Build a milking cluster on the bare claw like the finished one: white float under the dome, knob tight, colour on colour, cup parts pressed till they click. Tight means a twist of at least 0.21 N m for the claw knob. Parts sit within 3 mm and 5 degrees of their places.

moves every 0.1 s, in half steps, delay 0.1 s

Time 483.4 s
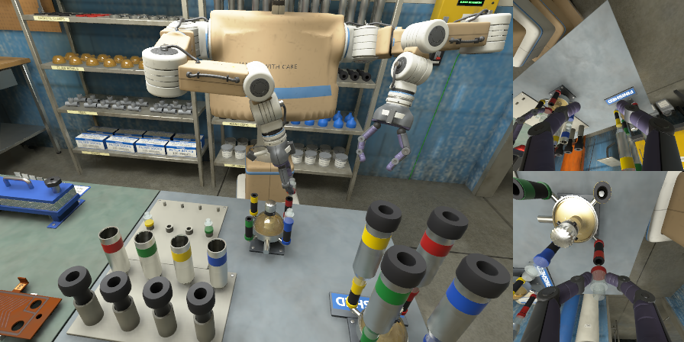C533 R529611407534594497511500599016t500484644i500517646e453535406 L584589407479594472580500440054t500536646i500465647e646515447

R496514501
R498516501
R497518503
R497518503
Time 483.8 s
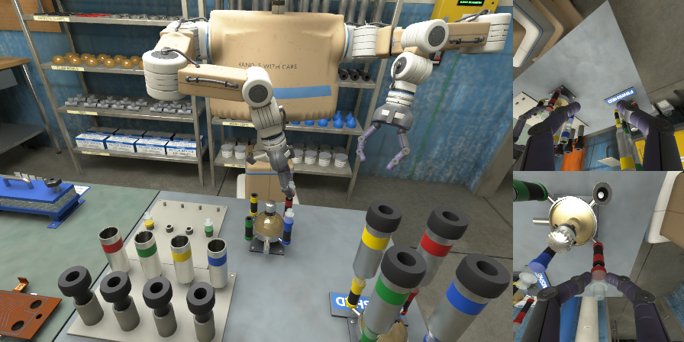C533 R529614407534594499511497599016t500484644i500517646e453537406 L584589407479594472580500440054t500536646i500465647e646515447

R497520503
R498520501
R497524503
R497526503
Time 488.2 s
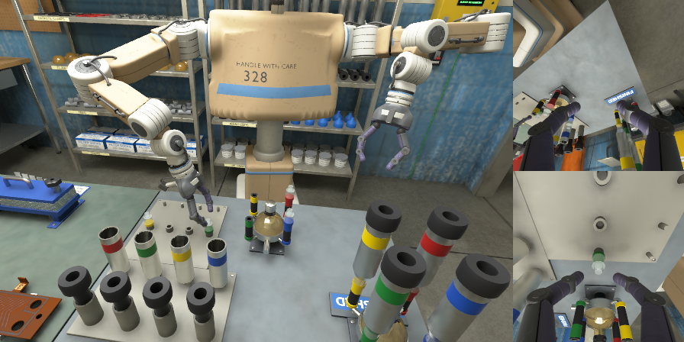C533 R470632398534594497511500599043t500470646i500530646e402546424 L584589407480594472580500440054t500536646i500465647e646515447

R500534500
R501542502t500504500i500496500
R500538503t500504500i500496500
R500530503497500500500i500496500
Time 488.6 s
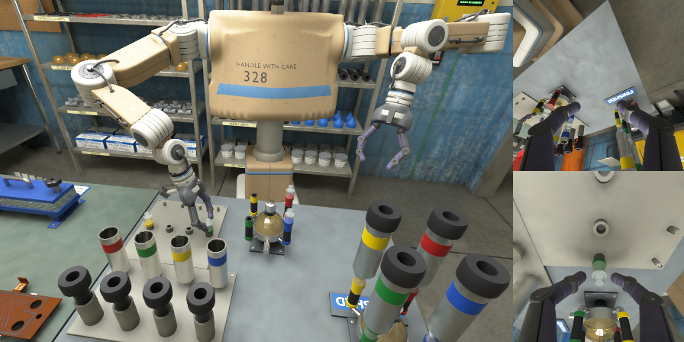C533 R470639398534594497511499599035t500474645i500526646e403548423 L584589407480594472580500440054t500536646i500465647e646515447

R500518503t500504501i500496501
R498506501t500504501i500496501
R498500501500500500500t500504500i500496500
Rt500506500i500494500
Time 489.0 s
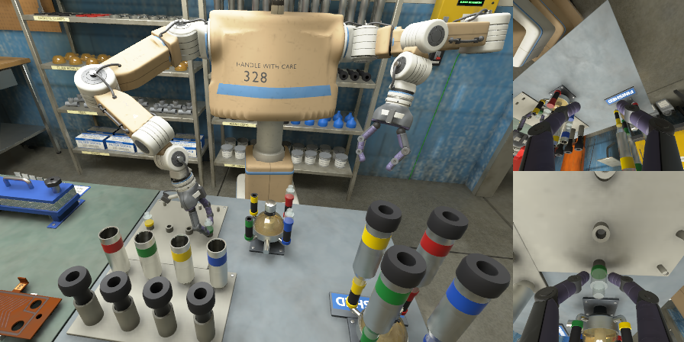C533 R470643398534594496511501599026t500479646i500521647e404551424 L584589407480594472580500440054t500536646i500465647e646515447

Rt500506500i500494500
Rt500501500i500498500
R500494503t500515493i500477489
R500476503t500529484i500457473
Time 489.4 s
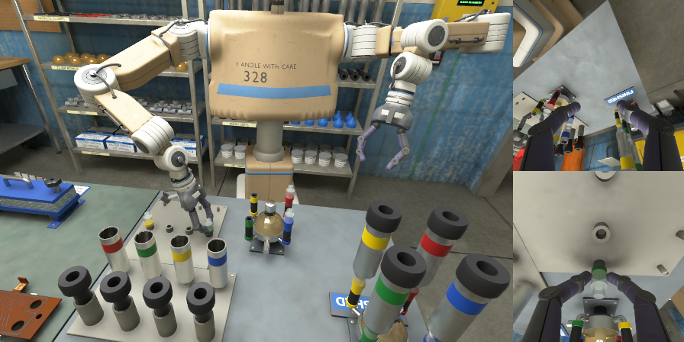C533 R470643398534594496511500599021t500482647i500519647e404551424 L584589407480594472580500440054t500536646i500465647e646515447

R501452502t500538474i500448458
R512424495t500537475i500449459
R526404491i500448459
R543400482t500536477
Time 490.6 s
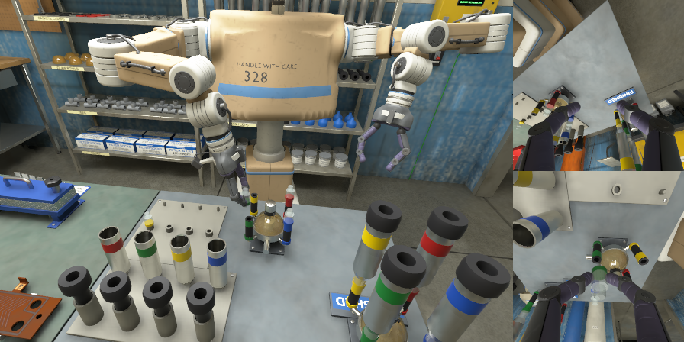C533 R499606385534594496511500599016t500485645i500518646e425531409 L584589407480594472580500440054t500536646i500465647e646516447

R504530499
R497520503
hold
hold
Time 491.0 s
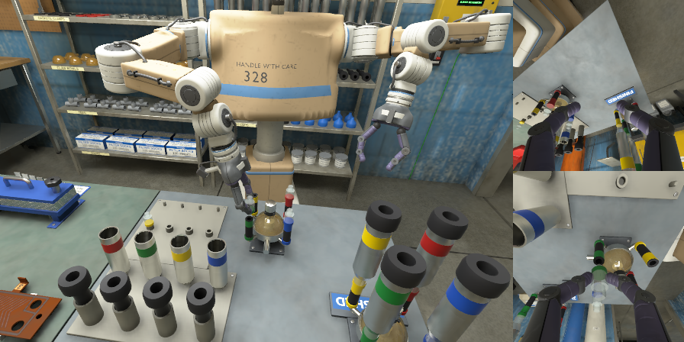C533 R501611384534594496511500599016t500485645i500518646e429534408 L584589407480594472580500440054t500536646i500465647e646515447

hold
hold
hold
R495498504
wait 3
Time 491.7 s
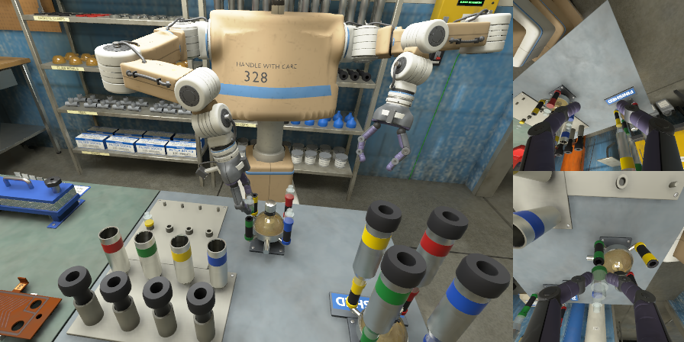C533 R500611385534594496511500599016t500485645i500518646e428535408 L584589407479594472580500440054t500536646i500465647e646515447

R500504500503500500500
R499512498506500500500
R499516498504500499500
R498518501
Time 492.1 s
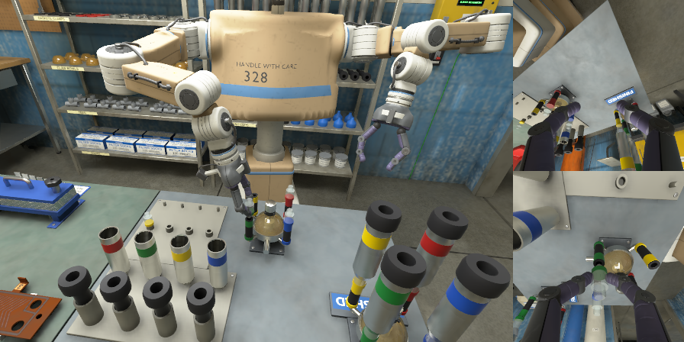C533 R501613384534594498511498599016t500485645i500518646e429535408 L584589407479594472580500440054t500536646i500465647e646515447

R497518503
R498518504
R497522503
R497524503
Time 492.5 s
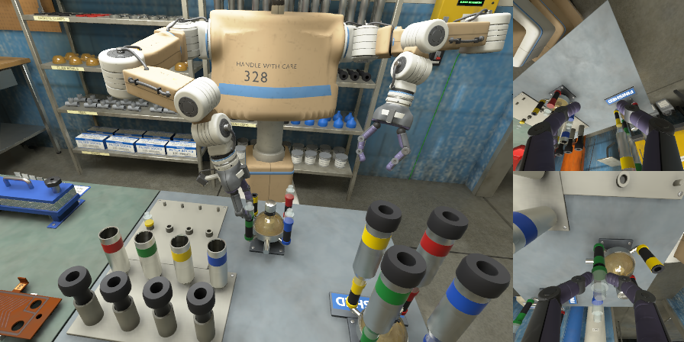C533 R501616384535594498511498599016t500485645i500518646e429537408 L584589408479594472580500440054t500536646i500465647e646515447

R495524504
R495528504
R495530504
R497526503
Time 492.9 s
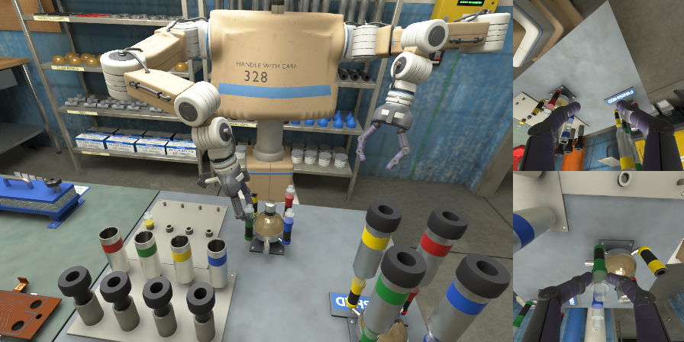C533 R501618384535594498511498599016t500485644i500518645e430539408 L584589408479594472580500440054t500536646i500465647e646516447

hold
hold
hold
R497512505
R497500505
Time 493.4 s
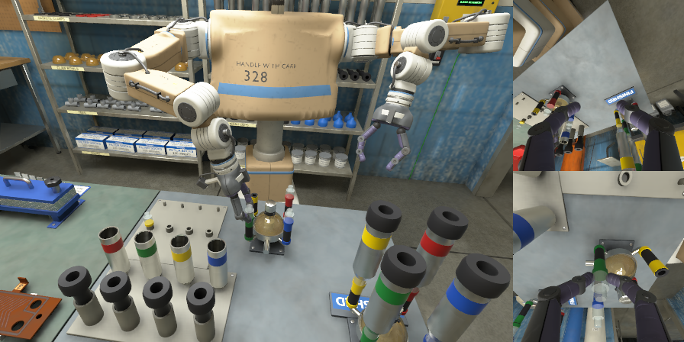C533 R501618384535594498511498599016t500486644i500519645e430539408 L584589408479594472580500440054t500536646i500465647e646516447

R497496505
R495494504
hold
R497494503
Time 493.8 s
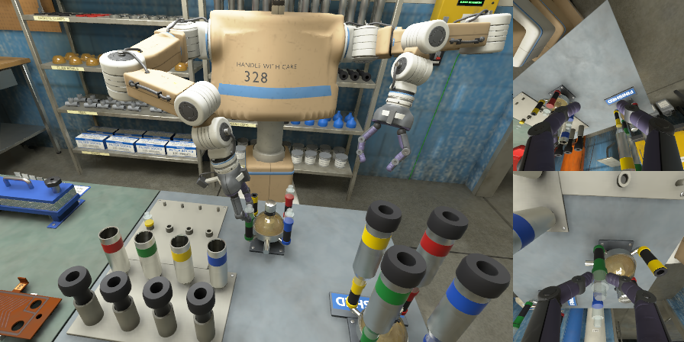C533 R501618384534594499511497599016t500485644i500518646e430538408 L584589407479594472580500440054t500536646i500465647e646516447

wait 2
R497498503t500520491i500469485
Rt500499500i500499500
Rt500498500i500502500
R497492503t500496500i500503500
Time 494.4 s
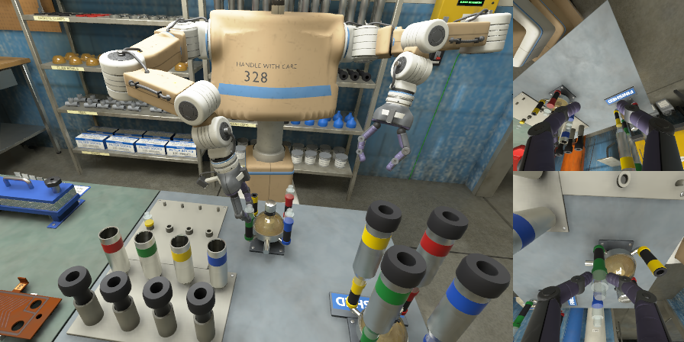C533 R501617384534594498511498599020t500483645i500519646e430538408 L584589407479594472580500440054t500536646i500465647e646515447

R497472503t500490500i500509500
R497446503t500488501i500511500
R491430505t500491501i500507500
R481426508
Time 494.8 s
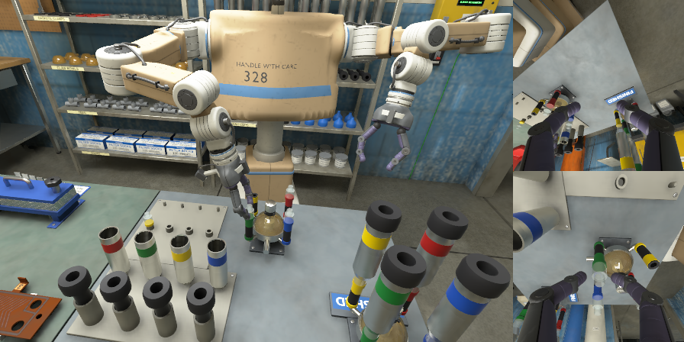C533 R500610384534594498511498599040t500472646i500528646e429536408 L584589407479594472580500440054t500536646i500465647e646515447

R450442516
R419460522
R394480527e409486535
R388496529
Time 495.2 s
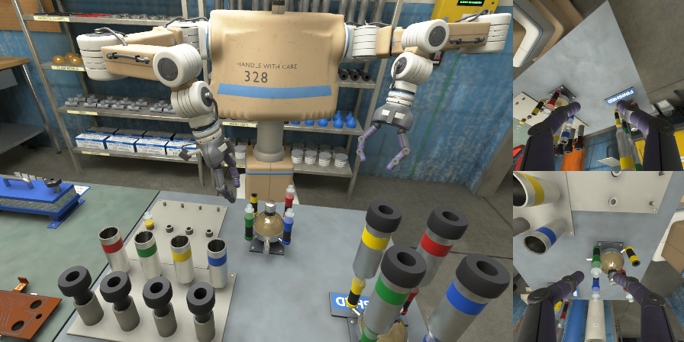C533 R489600387534594498511498599043t500470646i500530646e419529411 L584589407479594472580500440054t500536646i500465647e646515447

R388504529
R394510529500498500500
R394516529
R394522529498500501500
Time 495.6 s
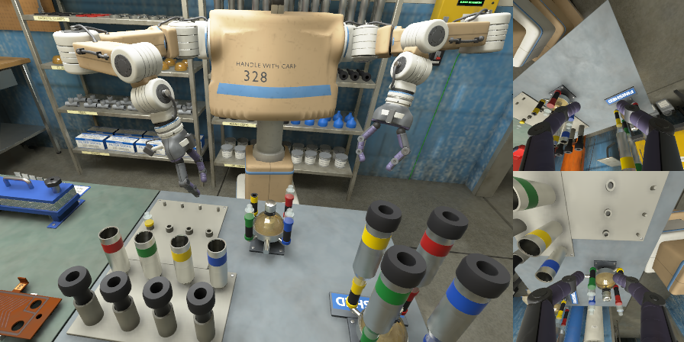C533 R466601393535594498511499599043t500470646i500530646e400529422 L584589407479594472580500440054t500536646i500465647e646515447

R393526528
R397530527
R399536526
R401544526
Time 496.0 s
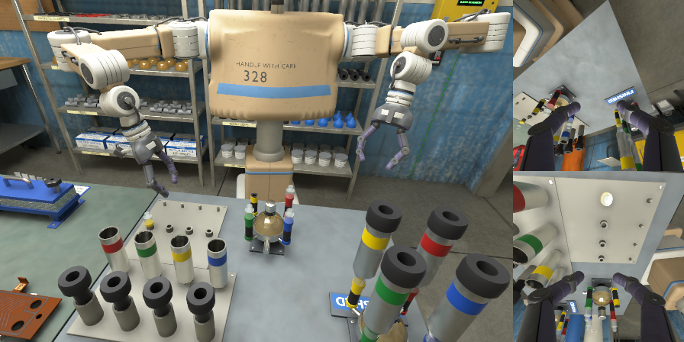C533 R444608398535594497511499599043t500470646i500530646e386531437 L583589407479594472580500440054t500536646i500465647e646515447

R408554525498500501500
R419564522
R442574518
R467576510
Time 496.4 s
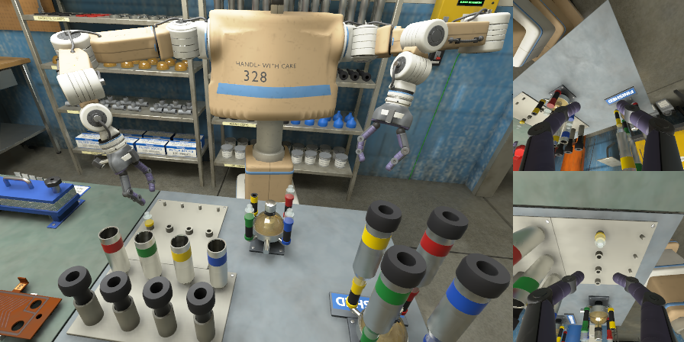C533 R426620402534594497511499599043t500470646i500530646e380534449 L583589407480594472580500440054t500536646i500465647e646515447

R488562505
R498542501
R501520502
hold
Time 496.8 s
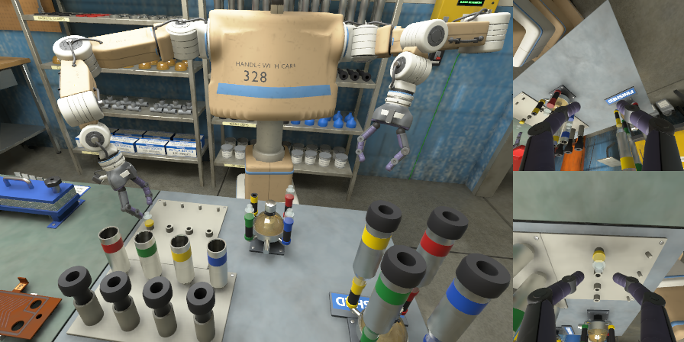C533 R424632403534594497511499599043t500470646i500530646e380538449 L583589407480594472580500440054t500536646i500465647e646515447

hold
hold
R501498502
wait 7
R504496502e502494493
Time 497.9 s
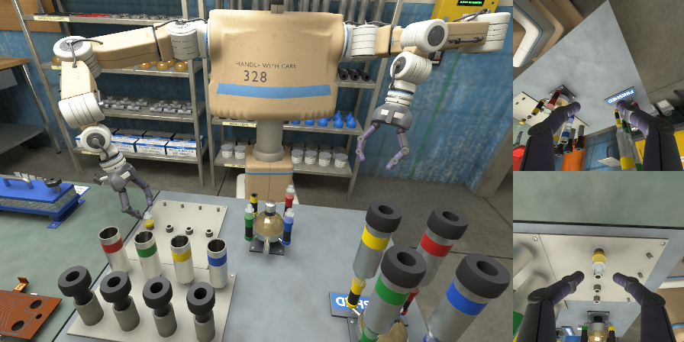C533 R424632403534594496511500599043t500470646i500530646e381539449 L583589407480594472580500440054t500536646i500465647e646515447

hold
hold
hold
hold
R501516502t500505500i500495500
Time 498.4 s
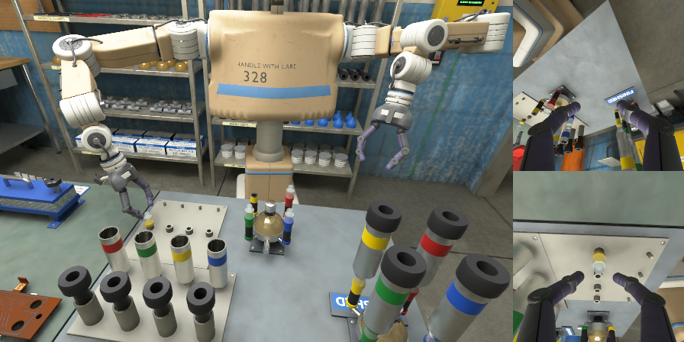C533 R424632403534594496511500599043t500470646i500530646e381538448 L583589407480594472580500440054t500536646i500465647e646516447

R503534500
R501542502t500505500
R501538502t500505500i500496500
R501528502t500505500i500496500
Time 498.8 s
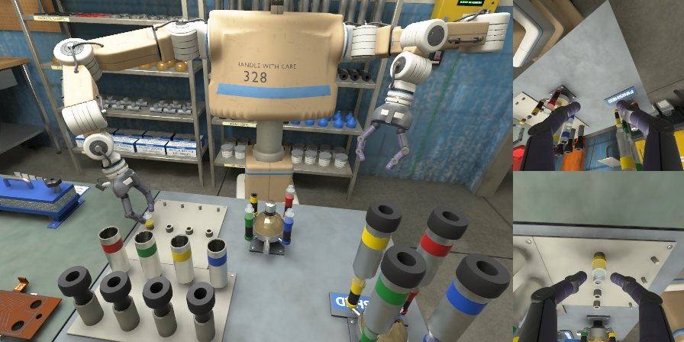C533 R424638403534594497511500599034t500475646i500525646e382540446 L583589407480594472580500440054t500536646i500465647e646516447

R503518503t500505500i500496500
R501506502t500505500i500496500
Rt500505500i500496500
Rt500505500i500496500
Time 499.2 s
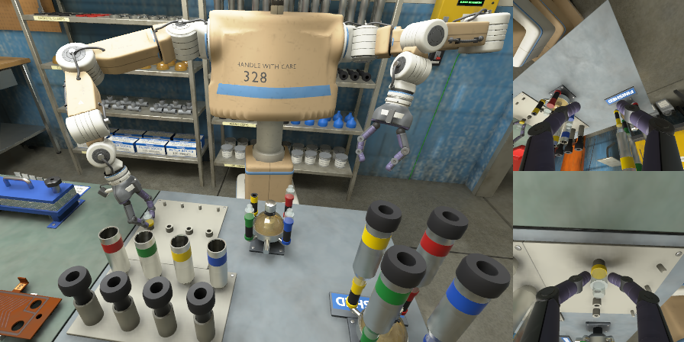C533 R424643403534594497511500599023t500481646i500521646e383543445 L583589407480594472580500440054t500536646i500465647e646516447

Rt500507498i500490497
Rt500521489i500467483
R500494503t500534478i500451466
R501472502t500536475i500449460
R505446503t500536476i500448460
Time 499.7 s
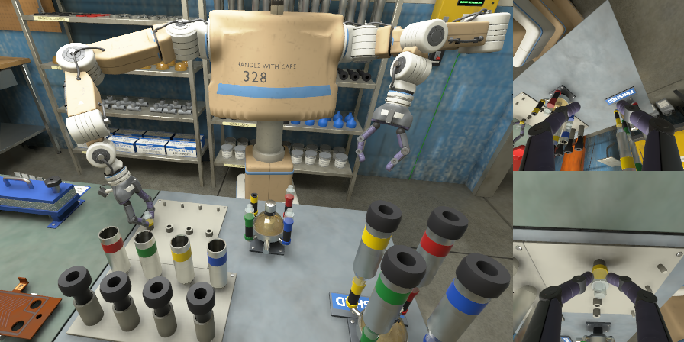C533 R424643403534594496511500599017t500485645i500519646e383542445 L583589407480594472580500440054t500536646i500465647e646516447

R524420506
R546406508
R570408506
R586418509
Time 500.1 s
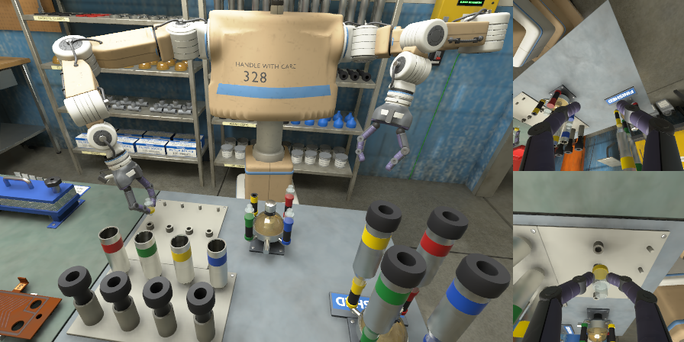C533 R429628403534594496511500599016t500486644i500519646e381537448 L583589407480594472580500440054t500536646i500465647e646516447

R597430510
R604436512e530486446
R610444512e541486434
R613450512e553482424
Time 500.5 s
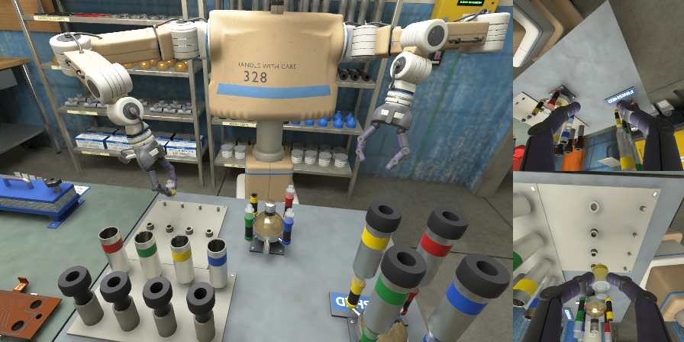C533 R447614405534594496511500599016t500486644i500519646e384534441 L583589407480594472580500440054t500536646i500465647e646515447

R614458514
R613462512
R617466511
R618474513
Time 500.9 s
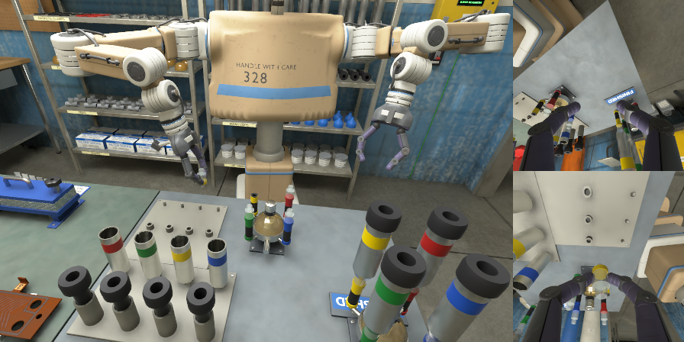C533 R470605407533594496511500599016t500486644i500519646e396531425 L584589407480594472580500440054t500536646i500465647e646516447

R618484513
R613494512499500498500
R594516512
R569534510
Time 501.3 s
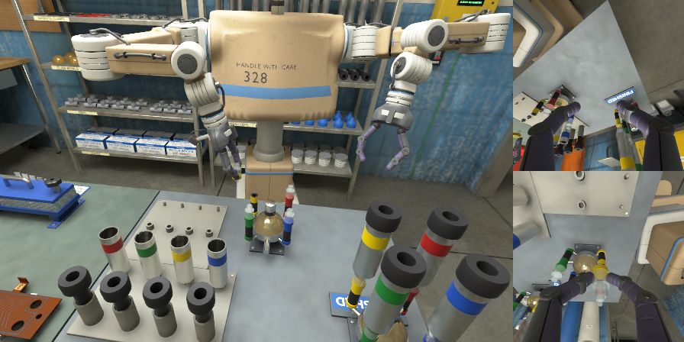C533 R494602409534594496511500599016t500486644i500519646e418530411 L584589407480594472580500440054t500536646i500465647e646516447

R534542506
R510538502
R498522501t500534478
R497506503
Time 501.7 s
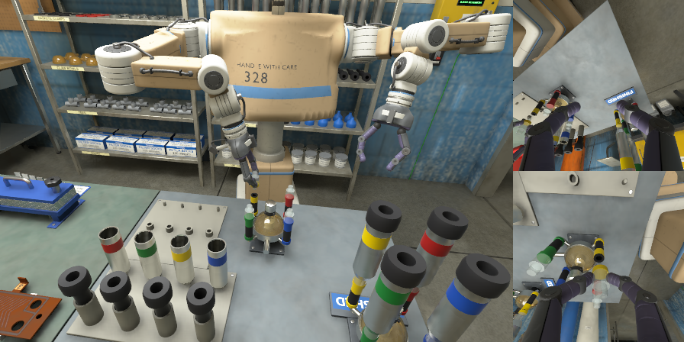C533 R504610410534594496511500599016t500486644i500519646e428536408 L584589407480594472580500440054t500536646i500465647e646516447

hold
hold
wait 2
R497498503
R494498502
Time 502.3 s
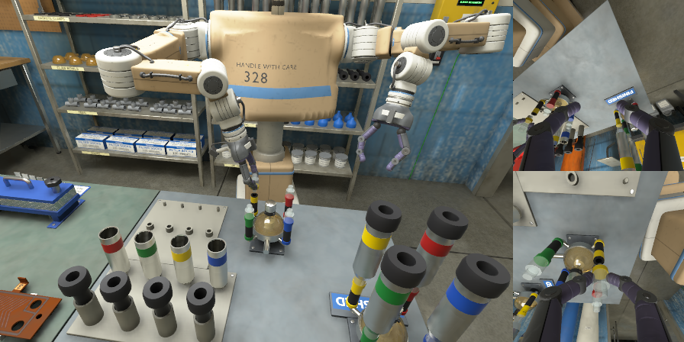C533 R504611410534594496511500599016t500486644i500519646e428537408 L584589407479594472580500440054t500536646i500465647e646516447

hold
hold
hold
R502504499506500500500
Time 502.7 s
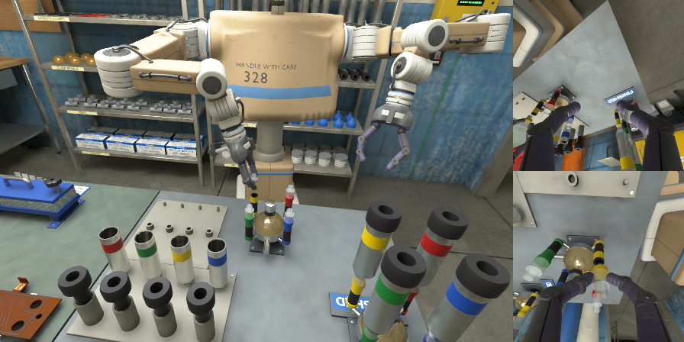C533 R503611410534594496511500599016t500486644i500519646e427537409 L584589407479594472580500440054t500536646i500465647e646516447

R503510495508500501500
R502514496508500501500
R500516500
R500518503500500500500
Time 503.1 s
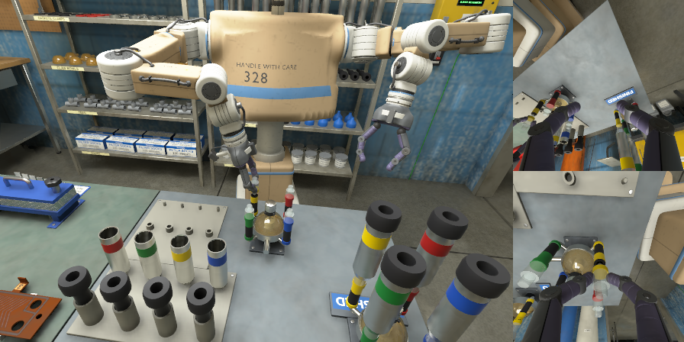C533 R504614409533594501511495599016t500486644i500519646e428538409 L584589407479594472580500440054t500536646i500465647e646516447

R498518504e501508502
R497520503
R497522503
R495522504
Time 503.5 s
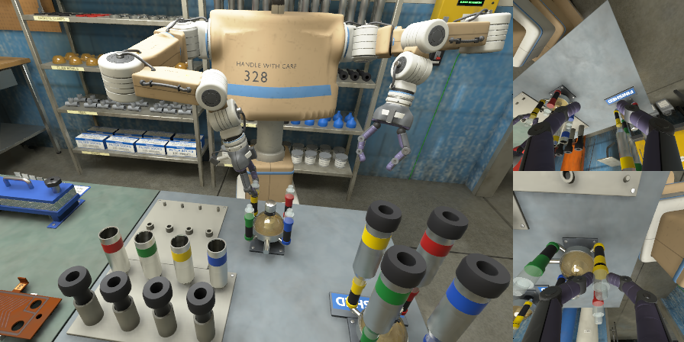C533 R504617409534594500511496599016t500487644i500519645e428540409 L584589408479594472580500440054t500536646i500465647e646515447

R495526504t500534477i500448462
R495528504
R498524504
R498524504
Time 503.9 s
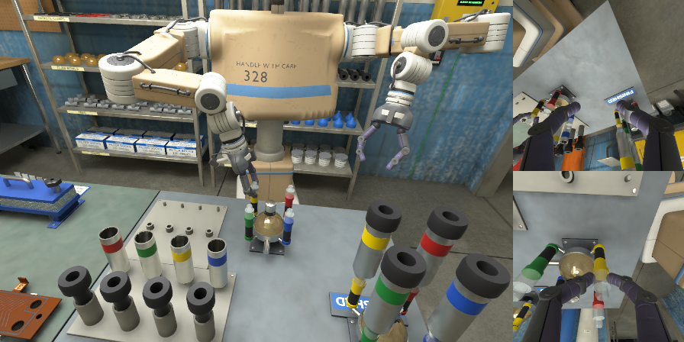C533 R504618409534594500511496599016t500487643i500520645e428541409 L584589408480594472580500440054t500536646i500465647e646515447

hold
hold
R497512505
R497500505
R498496504
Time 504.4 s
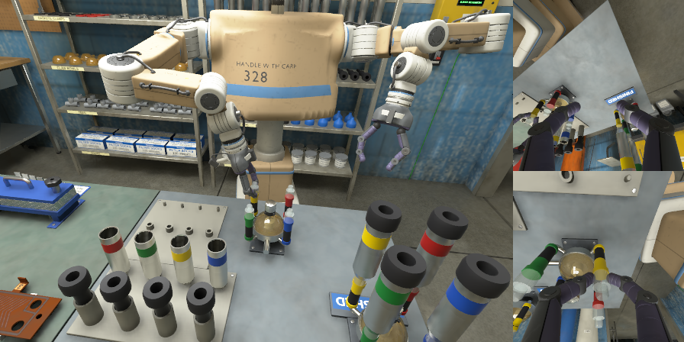C533 R504618409534594501511495599016t500487643i500519645e428541409 L584589407479594472580500440054t500536646i500465647e646516447

R498494504
hold
hold
R497498503t500527484i500457474
R497500503t500510496i500483494
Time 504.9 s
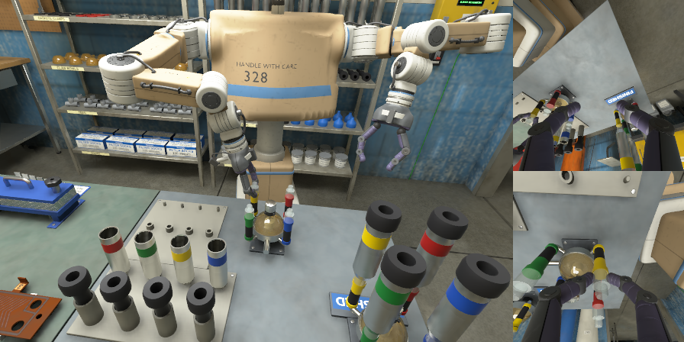C533 R504618409534594501511496599016t500486644i500519645e428540409 L584589407479594472580500440054t500536646i500465647e646515447

R497498503t500499500i500501500
R497492503t500497500i500503500
R497472503t500496500i500504500
R498450501t500481501i500517500
R496430495499502498500t500476501i500519500
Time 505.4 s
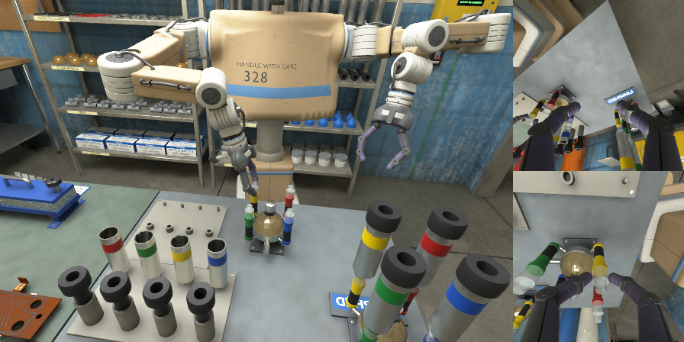C533 R504614409534594500511496599025t500481644i500523646e428539409 L584589407479594472580500440054t500536646i500465647e646515447

R491422486t500482501i500514500
R482430460498506494500i500506500
R472448432498510491500
R462464414495512488500
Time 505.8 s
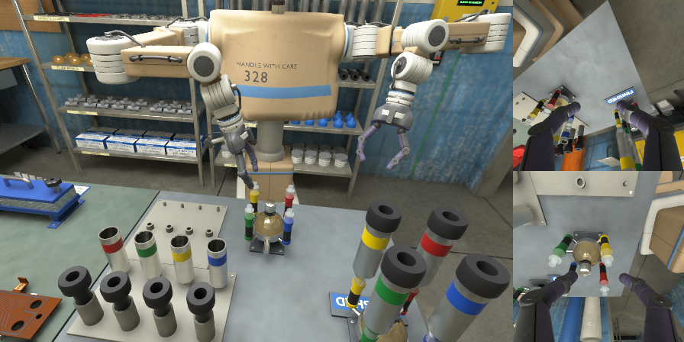C533 R502600403536593498514497599062t500460646i500539646e425530409 L584589407479594472580500440054t500536646i500465647e646515447

R458476407494514487500
R457488403493514485500e459502516
R457496403493516485500e468508514
R458504404493516485500e475512513
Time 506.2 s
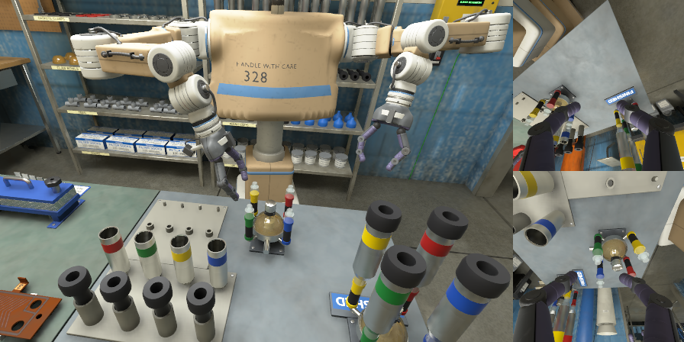C533 R494596383544589491523498597063t500460646i500539646e415529412 L584589407480594472580500440054t500536646i500465647e646515447

R458512404493516485500
R460522406494514487500
R463534413492512488500
R474550438494510492500
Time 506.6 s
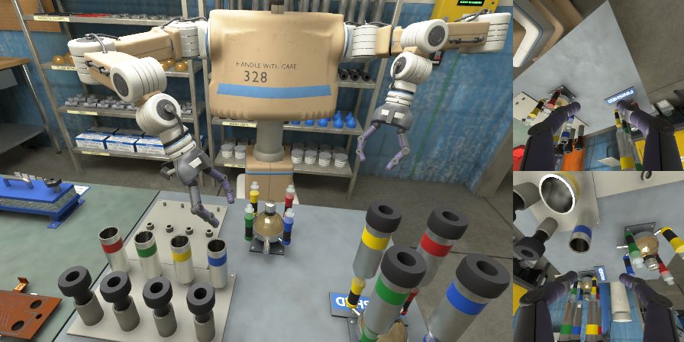C533 R486599363551584483532499595063t500460646i500539646e412532414 L584589407480594472580500440054t500536646i500465647e646515447

R486560468496508495500
R494554490497504497500
R500538500
R500520503
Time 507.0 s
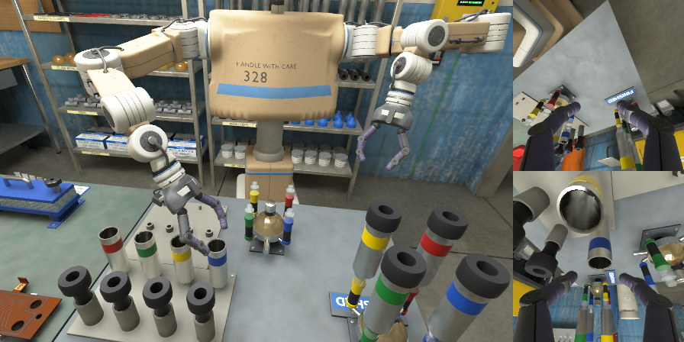C533 R483610356554582480536500593063t500460646i500539646e414539414 L584589407480594472580500440054t500536646i500465647e646515447

hold
hold
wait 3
R501498504
hold
